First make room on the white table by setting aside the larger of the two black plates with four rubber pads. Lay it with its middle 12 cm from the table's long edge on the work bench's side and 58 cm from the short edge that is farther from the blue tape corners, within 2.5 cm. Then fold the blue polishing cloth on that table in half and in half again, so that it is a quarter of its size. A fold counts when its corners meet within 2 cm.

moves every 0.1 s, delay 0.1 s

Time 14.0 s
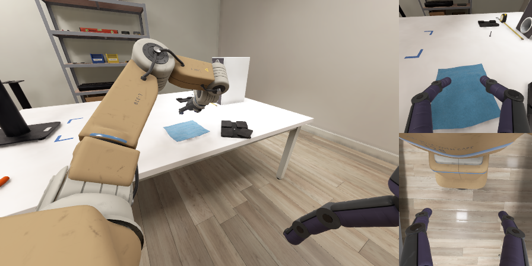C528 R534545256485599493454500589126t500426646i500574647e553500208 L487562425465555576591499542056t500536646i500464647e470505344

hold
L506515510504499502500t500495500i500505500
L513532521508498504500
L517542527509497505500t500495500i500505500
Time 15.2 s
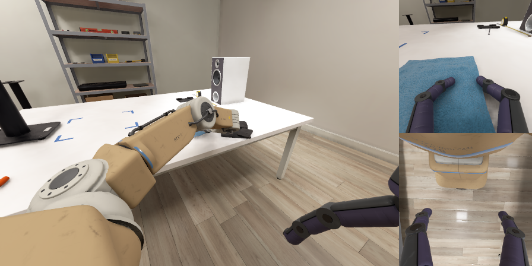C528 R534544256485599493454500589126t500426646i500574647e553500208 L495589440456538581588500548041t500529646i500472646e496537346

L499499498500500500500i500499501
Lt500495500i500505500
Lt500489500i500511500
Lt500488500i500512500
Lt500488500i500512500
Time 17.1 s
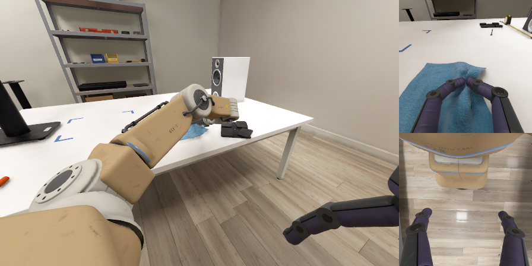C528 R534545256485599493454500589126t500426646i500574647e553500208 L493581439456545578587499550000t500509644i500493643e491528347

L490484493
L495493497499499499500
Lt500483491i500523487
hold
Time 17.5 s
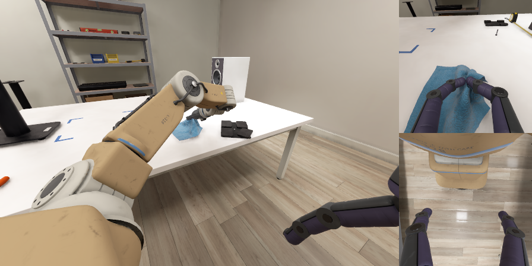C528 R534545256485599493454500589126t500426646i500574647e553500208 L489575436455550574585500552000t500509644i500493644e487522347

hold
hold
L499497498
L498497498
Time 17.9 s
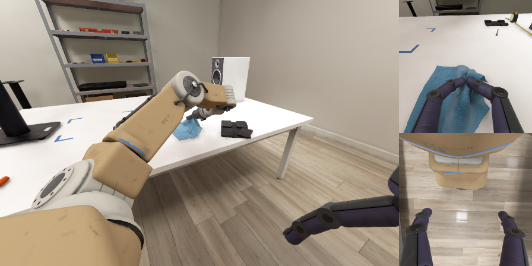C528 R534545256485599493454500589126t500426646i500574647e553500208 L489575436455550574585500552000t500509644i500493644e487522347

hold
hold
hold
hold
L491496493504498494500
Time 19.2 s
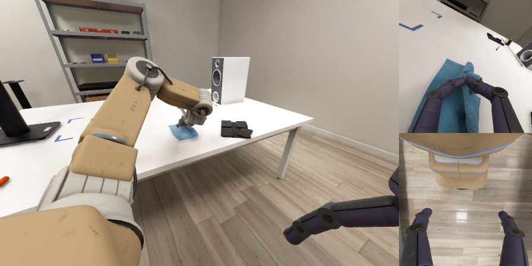C528 R534545256485599493454500589126t500426646i500574647e553500208 L476578429470544584574455550000t500509644i500493644e461514350

L488515492507500490500e488507503
L492509494504500494500
hold
hold
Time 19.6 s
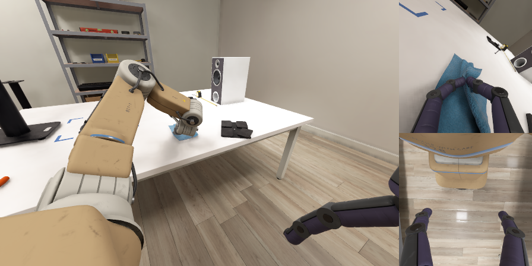C528 R535545256485599493454500589126t500426646i500574647e553500208 L473584426475541588567442547000t500509644i500493644e455516350

hold
hold
hold
L500497500
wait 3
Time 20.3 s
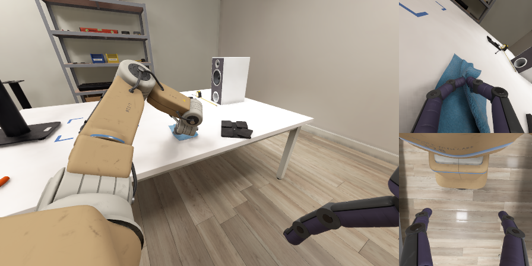C528 R535545256485599493454500589126t500426646i500574647e553500208 L473583426474541587567443547000t500509644i500493644e455516350

L499498498500500501500t500487494i500518491
L499499498499500502500t500507501i500496500
L499498498498500502500t500531503i500469504
L499496499498500503500t500535503i500459503
L498492499495500507500t500533500i500462502e514493497
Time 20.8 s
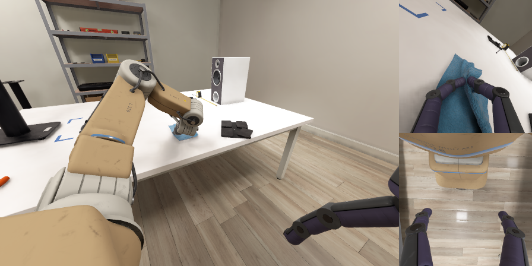C528 R535545256485599493454500589126t500426646i500574647e553500208 L472584426474542587569445548011t500516645i500489644e455516350

L499489498492500512500i500479499e521487494
L500486498491501514500t500507499e520487493
L500485498490503515500e516489494
L502483497491506513500i500499500
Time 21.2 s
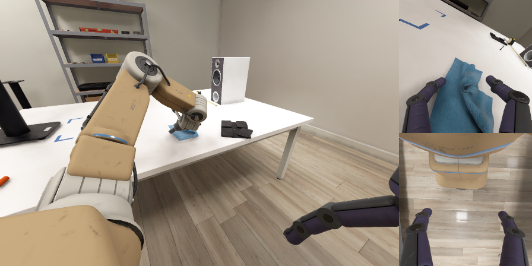C528 R534544256485599493454500589126t500426646i500574647e553500208 L472580426468546583576461552079t500549646i500453646e461511348

L505480496493510512500
L507478496494513511500
L508477496494514509500e484490493
L509477496495515508500e480492493
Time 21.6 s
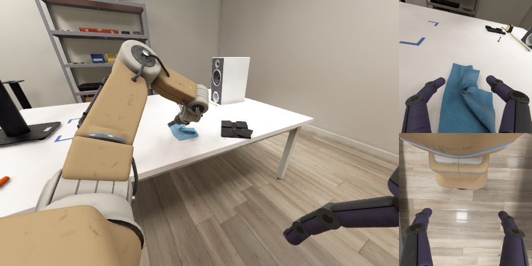C528 R535545256485599493454500589126t500426646i500574647e553500208 L474573425470549582588481544080t500549646i500452646e460505345

L509477496495516508500
L509477496495516508500
L508479496495514507500
L505486497497509505500
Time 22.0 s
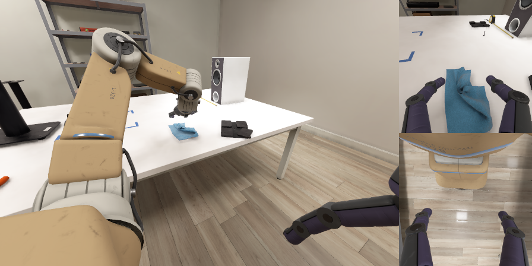C528 R534544256485599493454500589126t500426646i500574647e553500208 L479563423484553583598496522080t500549646i500452646e449500340

hold
L500498499500501500500
hold
hold
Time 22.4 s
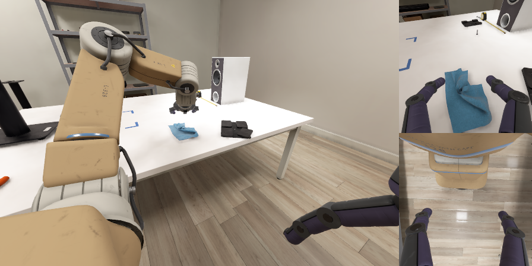C528 R534544256485599493454500589126t500426646i500574647e553500208 L480561423487555583599500516080t500549646i500452646e448499339

L499504508498499507500t500494500i500506500
L499511518496499514500t500488500i500512500
L499514523495499518500i500512500
L499513522495499517500t500491500i500512500e541519514
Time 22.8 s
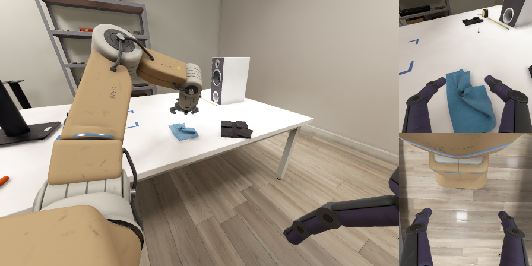C528 R535544256485599493454500589126t500426646i500574647e553500208 L480564427481556581598510517071t500544646i500456646e455500341

L499513521495500517500t500489500i500512500e539525515
L499513521495500517500t500492500i500507500e539530514
L499513521495500518500t500494499i500509499e541535512
L499514520495499517500t500496500i500504500e541542510
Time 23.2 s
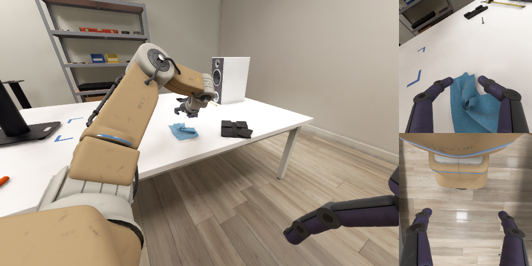C528 R534544256485599493454500589126t500426646i500574647e553500208 L479571438464555575591539515043t500530646i500470647e475513347

L499515517496499514500t500493498i500509498e535543507
L499515512498500510500t500485496i500520494
L498513506499500506500t500497499i500505499
L499512501t500504502i500495502
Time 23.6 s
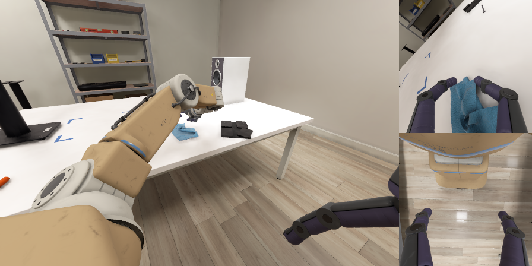C528 R535545256485599493454500589126t500426646i500574647e553500208 L479578444454551572582555514027t500523644i500479645e484525349

L498511499t500508503
L496510498
L493506497
L491501495
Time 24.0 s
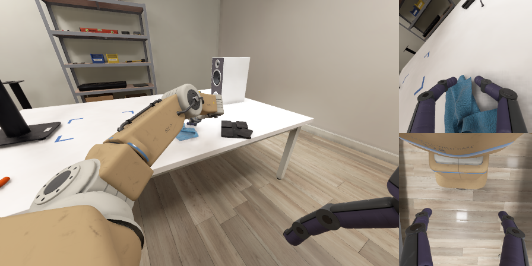C528 R535545256485599493454500589126t500426646i500574647e553500208 L478584445452551572581557514034t500526646i500475647e485529350

L489498495
L489497495500500500500
L493495496
L498492497
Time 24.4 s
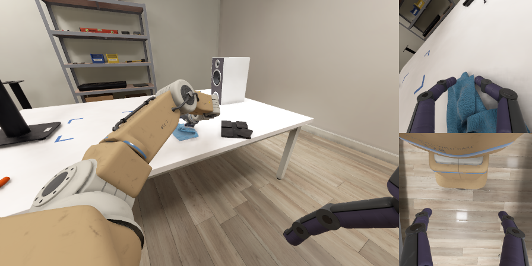C528 R535545256485599493454500589126t500426646i500574647e553500208 L474585443453551572581557513035t500526646i500475647e481526351

hold
L499495499
hold
hold
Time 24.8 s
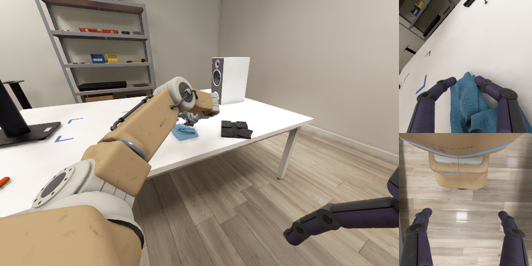C528 R535545256485599493454500589126t500426646i500574647e553500208 L474583443453551572581557513035t500526646i500475647e481525350

Lt500495500i500505500
hold
L500498498t500495500i500505500
Lt500495500i500505500
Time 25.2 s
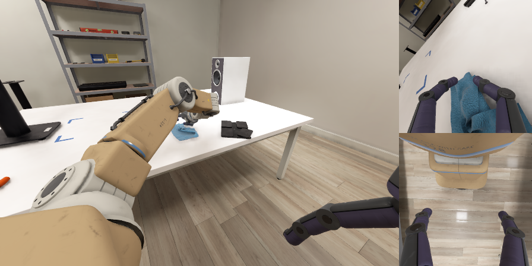C528 R535545256485599493454500589126t500426646i500574647e553500208 L474583443453551572581557513026t500522646i500479647e481525350

Lt500495500i500505500
Lt500495500i500505500
Lt500495500i500505500
Lt500495500i500505500
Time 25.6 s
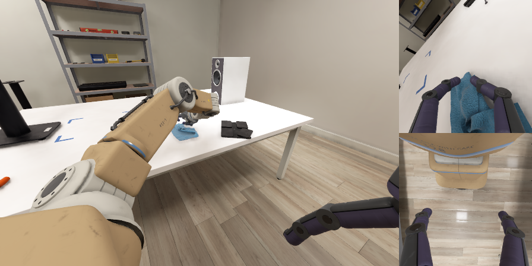C528 R535545256485599493454500589126t500426646i500574647e553500208 L474583443453551572581557513015t500516646i500484647e481525350

Lt500495500i500505500
Lt500496500i500505500
Lt500495498i500508497
Lt500499500i500503500
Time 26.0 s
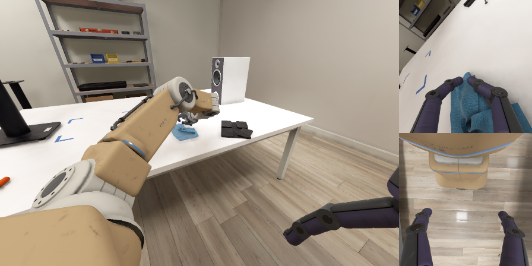C528 R535545256485599493454500589126t500426646i500574647e553500208 L474583443453551572581557513005t500511646i500489647e481525350

Lt500494497i500509496
Lt500501501i500498501
Li500498501
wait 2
L497496498501505495500t500506500i500493500
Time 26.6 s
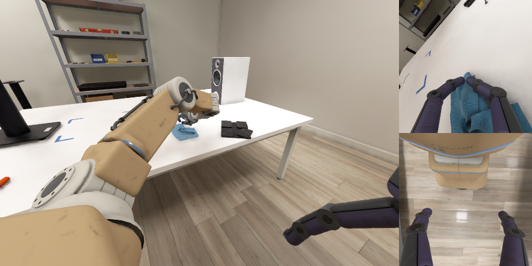C528 R535545256485599493454500589126t500426646i500574647e553500208 L474583443453551572581557513002t500510646i500491646e481525350

L495495497502510491500t500513500i500487500
L495494496503513488500
L496495497503513488500
L496496497503513487500
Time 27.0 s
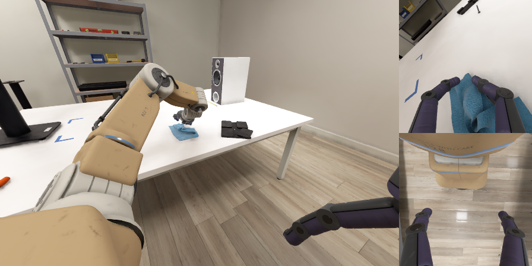C528 R535545256485599493454500589126t500426646i500574647e553500208 L473582443470554579589546503024t500521646i500480646e466518351

L496496497503512487500
L496496497503513488500
L497496498502513488500
L497497498502513488500
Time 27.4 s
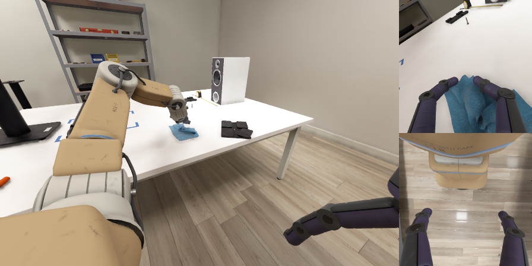C528 R535545256485599493454500589126t500426646i500574647e554500208 L472581442497554584595528485028t500523646i500478646e439517348

L497498498502513488500
L496499498502513488500
L496499498501513488500e478507491
L496500499501514488500e482510494
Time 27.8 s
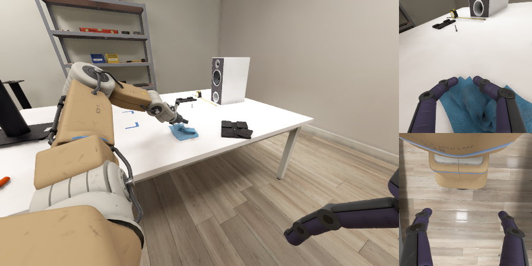C528 R535545256485599493454500589126t500426646i500574647e554500208 L472582442519551584595514470028t500523646i500478646e429517344

L496503499501513489500
L496505499501510492500
L498509499501507494500
L499510499
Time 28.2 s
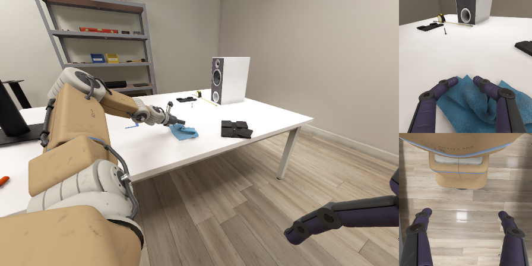C528 R535545256485599493454500589126t500426646i500574647e554500208 L471583442539546579589501455028t500523646i500478646e423520342

L500510499
L499505499
hold
hold
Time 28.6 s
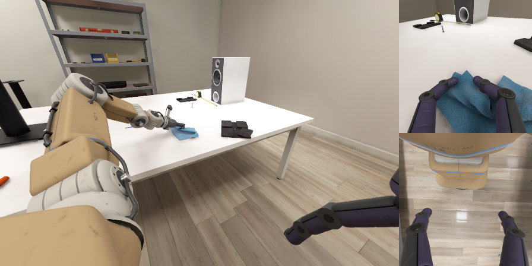C528 R535545256485599493454500589126t500426646i500574647e554500208 L471587442541545579589500454028t500523646i500478646e423523343

L500498499
Lt500495500i500505500
hold
Lt500495500
Lt500495500i500505500
Lt500495500i500505500
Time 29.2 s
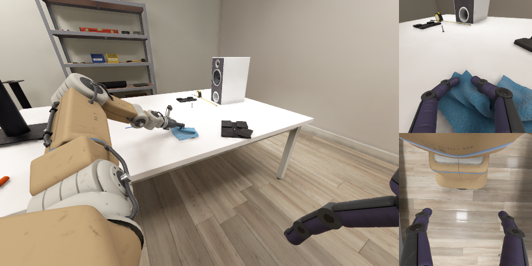C528 R535545256485599493454500589126t500426646i500574647e554500208 L471587442541545579589500454019t500518646i500483646e423523343

Lt500495500
Lt500495500i500505500
Lt500495500i500505500
Lt500495500i500505500
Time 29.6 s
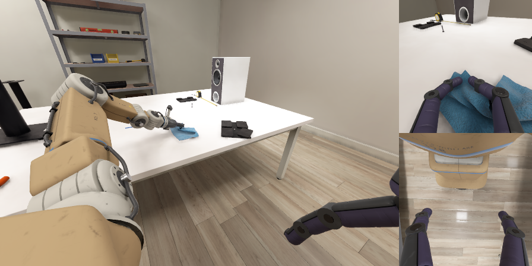C528 R535545256485599493454500589126t500426646i500574647e554500208 L471587442541545579589500454007t500512646i500488647e423523343

Lt500495500i500505500
Lt500495500i500505500
Lt500495500i500505500
Lt500494500i500506500
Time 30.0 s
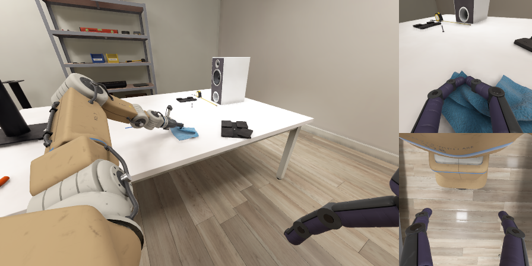C528 R535545256485599493454500589126t500426646i500574647e554500208 L471587442541545579589500454000t500506646i500492647e423523343

Li500507499
Lt500497498i500504498
Lt500488494i500517492
Lt500480489i500528484
Lt500475486i500535478
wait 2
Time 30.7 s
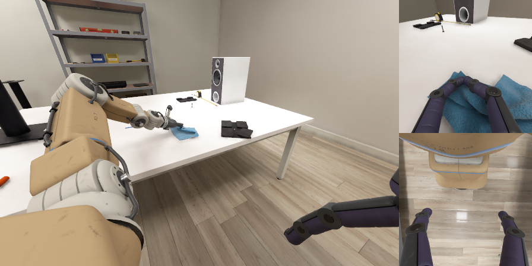C528 R535545256485599493454500589126t500426646i500574647e554500208 L471587442541545579589500454000t500503646i500493648e423523343

L505499502
L510499505
L512500506
L513500507
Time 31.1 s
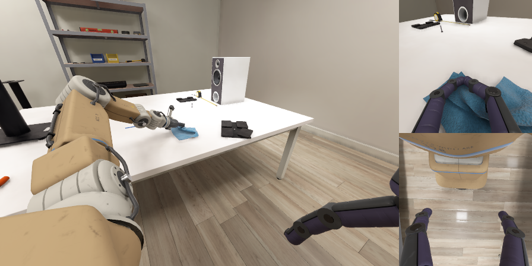C528 R535545256485599493454500589126t500426646i500574647e554500208 L474588443541545579589500454000t500503646i500493648e424525344

L516500508
L518500509
L518499509501500499500
L518499509
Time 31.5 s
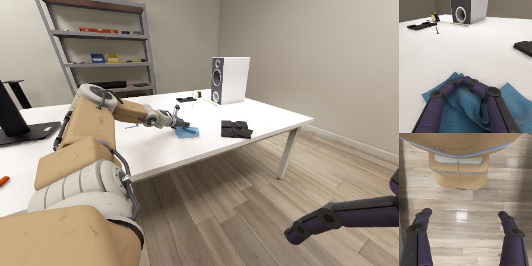C528 R535545256485599493454500589126t500426646i500574647e554500208 L482588448542545579589500454000t500503646i500493648e427531348

L515496508
L510491505501500500500
L505485501
L501482498
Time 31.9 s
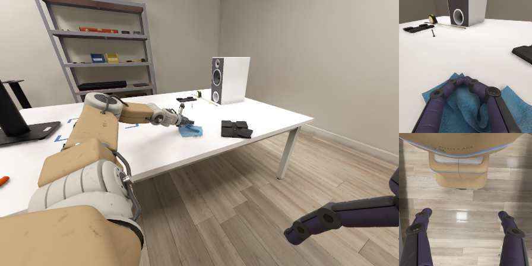C528 R535545256485599493454500589126t500426646i500574647e554500208 L487587451542544580589500454000t500503646i500493648e428535349

L500486498
L499493498
Lt500502500i500503499
hold
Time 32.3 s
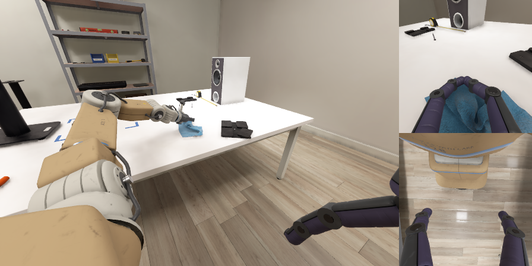C528 R535545256485599493454500589126t500426646i500574647e554500208 L487583450542544580589500454000t500503646i500493648e428534349

hold
Lt500495497i500510495
Lt500494497
Lt500495498i500508497
Lt500496499i500506498
Lt500497499
Lt500498499i500505498
Li500504498
hold
Lt500498498
Li500505497
Lt500497498i500506497
Lt500496498i500507497
L499498498t500498499i500504498
L497497496t500506500i500495500
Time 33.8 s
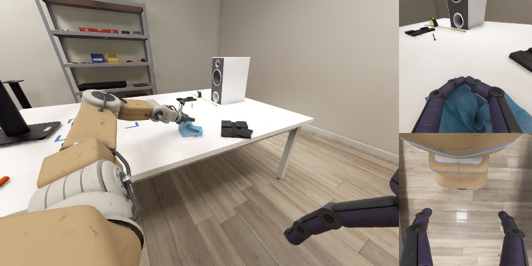C528 R535545256485599493454500589126t500426646i500574647e554500208 L487583450542544580589500454000t500506646i500494647e428533349

L496496494t500516500i500485500
L496496493t500519500i500481500
L495497493499500500500
L495497493i500491500
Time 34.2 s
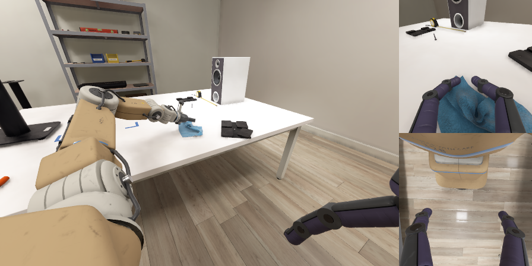C528 R535545256485599493454500589126t500426646i500574647e554500208 L485583448542544579589500454030t500524646i500478647e427530348

L495496493t500502500
L495497493i500499500
L495497494
L496498494t500499500i500501500
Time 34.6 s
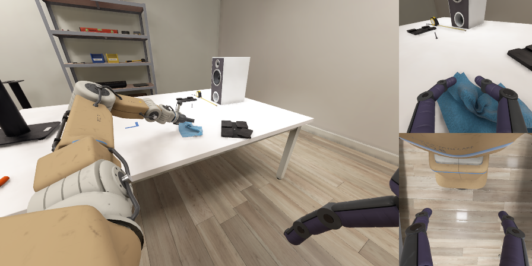C528 R535545256485599493454500589126t500426646i500574647e554500208 L483582446542545579589499454035t500526646i500475647e426528346

L496501495499500501500
L497506497
L499510498500500500500
L500511498
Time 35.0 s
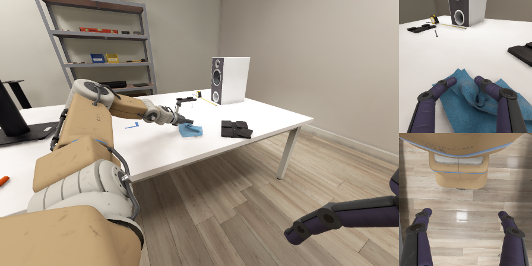C528 R535545256485599493454500589126t500426646i500574647e554500208 L482585445541545579589500454033t500525646i500475647e426527346

L500508499
hold
hold
hold
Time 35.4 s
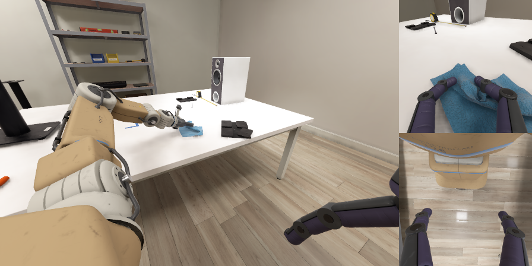C528 R535545256485599493454500589126t500426646i500574647e554500208 L482588445541545579589499454033t500525646i500475647e426529347

Lt500495500i500506500
hold
Lt500495500
Lt500495500i500506500
Lt500495500i500506500
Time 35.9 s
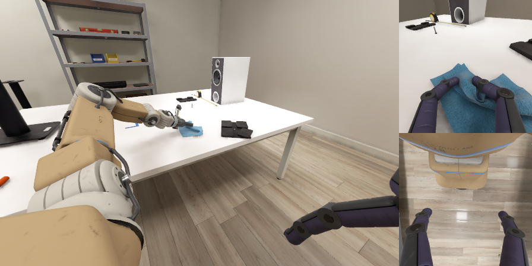C528 R535545256485599493454500589126t500426646i500574647e554500208 L482588445541545579589499454022t500520646i500481647e426529347

Lt500495500i500506500
Lt500495500i500506500
Lt500495500i500505500
Lt500497500i500501499
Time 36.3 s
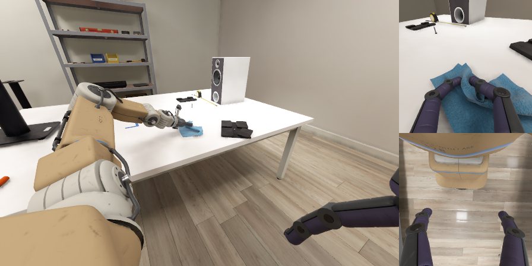C528 R535545256485599493454500589126t500426646i500574647e554500208 L482588445541545579589499454010t500514646i500487647e426529347

Lt500493497i500512495
Lt500486493i500522489
Lt500484492i500525487
Lt500487494i500520490
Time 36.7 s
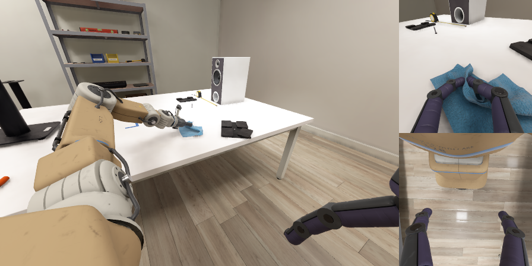C528 R535545256485599493454500589126t500426646i500574647e554500208 L482588445541545579589499454000t500510645i500493645e426529347

Lt500488495i500519491
Lt500489495i500518491
Li500516492
Lt500490496i500515493
L500494499t500492496i500513494
L502487501499498500500t500493497i500512495e500503501
L504480503499496501500i500511495e501503501
L505477504499495501500i500510496
L507477506498494501500t500494498
